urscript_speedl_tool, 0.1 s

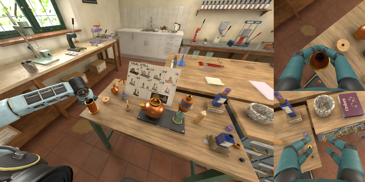R 626 360 150, 33 82 46, 81 0 -58, 39, tips 19 -28 131, 19 28 131, -19 28 131, -19 -28 131. L -334 459 439, -26 87 43, 86 1 50, 0, tips 19 5 132, 19 -8 132, -19 -36 131, -19 36 131. Base. Head 16 41. Camera 588, 0 66 75, 100 0 0

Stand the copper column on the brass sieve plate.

speedl(in_tool([0.000, 0.000, 0.000, 0.00, 0.00, 0.00]), a=5) # right
rq_move(165) # right
set_thumb([0.000, 0.000, 0.000]) # right
set_index([0.000, 0.000, 0.000]) # right
set_middle([0.000, 0.000, 0.000]) # right
set_ring([0.000, 0.000, 0.000]) # right
speedl(in_tool([0.010, -0.005, -0.009, 0.00, 0.00, 0.00]), a=5) # left
rq_move(255) # left
set_thumb([0.000, -0.010, -0.006]) # left
set_index([0.000, 0.009, -0.013]) # left
set_middle([0.000, 0.017, -0.011]) # left
set_ring([0.000, -0.011, -0.011]) # left
set_base([0.000, 0.000, 0.00])
set_head([0.00, 0.00])
